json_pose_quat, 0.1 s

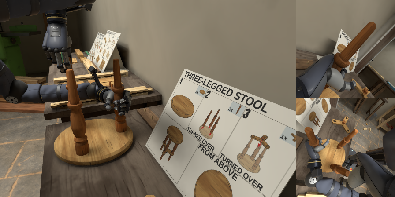R 389 135 276, 16 34 -93, -41 -83 -38, 35, tips 15 21 124, 24 71 126, 6 71 125, -10 41 66, -21 40 59. L 502 -35 149, -39 -91 -13, -90 41 -14, 5, tips 24 -10 124, 18 -30 83, 6 -31 76, -8 -25 78, -20 -38 104. Base. Camera 260 -635 437, 47 80 -37, 86 -51 -2
{"right": {"position": [0.389, 0.135, 0.276], "rotation": [0.187, -0.956, 0.221, -0.043], "gripper": 0.035, "thumb": [0.015, 0.021, 0.124], "index": [0.024, 0.071, 0.126], "middle": [0.006, 0.071, 0.125], "ring": [-0.010, 0.041, 0.066], "little": [-0.021, 0.040, 0.059]}, "left": {"position": [0.502, -0.035, 0.149], "rotation": [0.523, 0.366, -0.657, 0.401], "gripper": 0.005, "thumb": [0.024, -0.010, 0.124], "index": [0.018, -0.030, 0.083], "middle": [0.006, -0.031, 0.076], "ring": [-0.008, -0.025, 0.078], "little": [-0.020, -0.038, 0.104]}, "base": [0.000, 0.000, 0.000]}

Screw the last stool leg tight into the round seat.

{"right": {"position": [0.390, 0.135, 0.275], "rotation": [0.185, -0.961, 0.204, -0.040], "thumb": [0.014, 0.021, 0.124], "index": [0.024, 0.071, 0.125]}, "left": {"position": [0.503, -0.035, 0.145], "rotation": [0.527, 0.366, -0.655, 0.399], "thumb": [0.023, -0.011, 0.124], "middle": [0.006, -0.032, 0.071], "ring": [-0.009, -0.025, 0.072], "little": [-0.018, -0.037, 0.103]}}
